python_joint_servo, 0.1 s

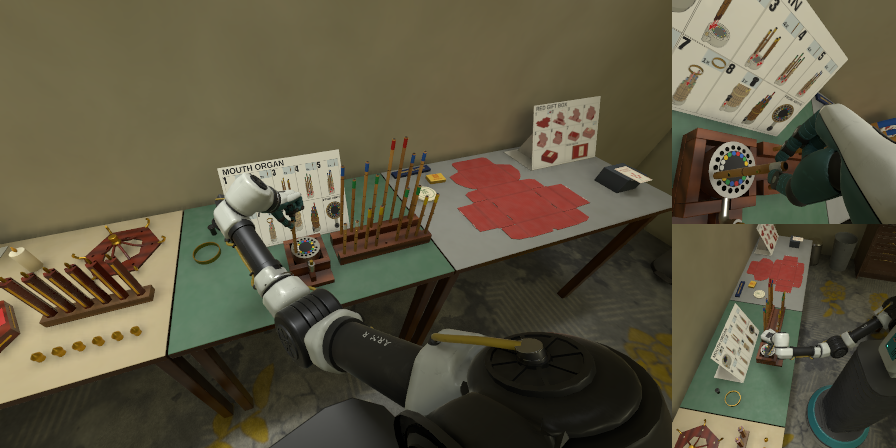R joints 43 -11 58 -47 -83 42, 614 -240 216, -14 -24 -96, 74 -67 6, 1, tips 16 35 124, 16 59 125, 7 45 63, -11 43 56, -22 42 51. Torso joints 456. Base. Head -32 44. Camera 62 -46 762, 61 -38 -70, -53 -85 0
arm.servo_j([0.756, -0.191, 1.008, -0.828, -1.452, 0.725])
arm.gripper.move(0.001)
arm.move_thumb(0.016, 0.035, 0.124)
arm.move_index(0.016, 0.059, 0.125)
arm.move_middle(0.007, 0.045, 0.063)
arm.move_ring(-0.011, 0.043, 0.056)
arm.move_little(-0.022, 0.042, 0.051)
torso.move(0.456)
base.move(0.000, 0.000, 0.000)
head.move(-0.558, 0.770)

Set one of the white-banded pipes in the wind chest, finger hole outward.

arm.servo_j([0.757, -0.190, 1.006, -0.827, -1.450, 0.726])
arm.gripper.move(0.007)
arm.move_thumb(0.016, 0.031, 0.124)
arm.move_index(0.016, 0.063, 0.125)
arm.move_middle(0.007, 0.044, 0.064)
